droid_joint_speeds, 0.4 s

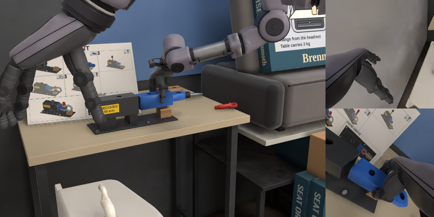R joints -8 2 83 -34 -60 73, 391 -370 79, 0 0 -100, 51 -86 0, 44, tips 15 18 124, 23 77 125, 5 77 125, -13 77 122, -36 86 110. L joints -13 48 114 34 -59 21, 443 450 278, 0 0 -100, -100 0 0, 96, tips 15 12 123, 26 -105 124, 5 -106 125, -16 -106 122, -40 -102 103. Torso joints 718. Base. Camera 256 891 421, 9 -95 -29, -100 -9 -2

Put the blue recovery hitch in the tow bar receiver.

[-0.01, -0.02, -0.02, -0.04, 0.11, 0.06, 0.70, 0.000, 0.000, 0.000, 0.000, 0.000, 0.000, 0.000, 0.000, 0.000, 0.000, 0.000, 0.000, 0.000, 0.000, 0.000, 0.00, 0.00, 0.00, 0.00, 0.00, 0.00, 0.00, 0.000, 0.000, 0.000, 0.000, 0.000, 0.000, 0.000, 0.000, 0.000, 0.000, 0.000, 0.000, 0.000, 0.000, 0.000, 0.000, 0.000, 0.000, 0.000]
